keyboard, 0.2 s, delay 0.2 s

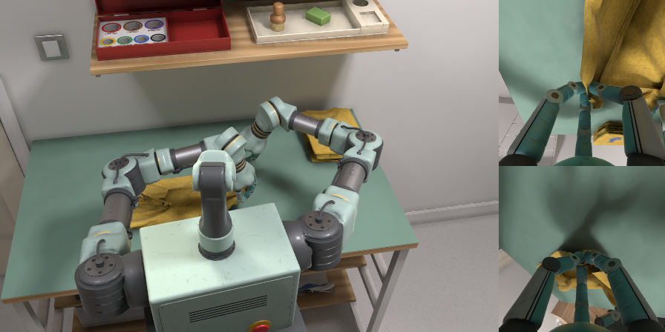R -28 1122 1168, -44 89 11, 38 30 -87, 2, tips 0 -3 146, 4 6 147, -14 8 143. L -1 1124 1015, 18 98 12, -80 7 60, 8, tips 0 20 143, 7 4 146, -7 3 147. Base. Camera 1993, 1 70 71, 100 -1 0

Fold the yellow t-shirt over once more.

R> z23 L> z21
